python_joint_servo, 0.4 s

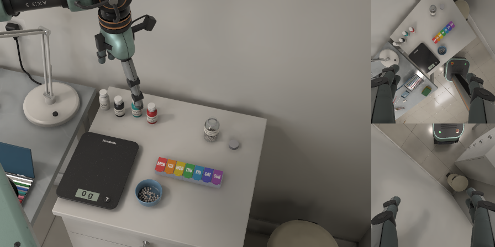R joints 57 0 58 0 -115 -90, 657 -237 382, 0 0 -100, 0 100 0, 126, tips 0 -75 146, 12 74 147, -12 74 147. L joints 1 83 112 -96 94 -69, 408 470 407, 0 0 -100, 0 -100 0, 126, tips 0 75 145, 12 -74 147, -12 -74 147. Torso joints 893. Camera 146 -190 1175, 33 51 -80, 86 -51 2
right.servo_j([0.990, 0.000, 1.017, 0.000, -2.006, -1.571])
right.gripper.move(0.126)
right.move_thumb(0.000, -0.075, 0.146)
right.move_index(0.012, 0.074, 0.147)
right.move_middle(-0.012, 0.074, 0.147)
left.servo_j([0.022, 1.451, 1.948, -1.674, 1.634, -1.196])
left.gripper.move(0.126)
left.move_thumb(0.000, 0.075, 0.145)
left.move_index(0.012, -0.074, 0.147)
left.move_middle(-0.012, -0.074, 0.147)
torso.move(0.893)

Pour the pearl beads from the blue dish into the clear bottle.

right.servo_j([0.996, -0.002, 1.017, -0.002, -2.012, -1.570])
left.servo_j([0.039, 1.437, 1.944, -1.680, 1.656, -1.199])
torso.move(0.885)
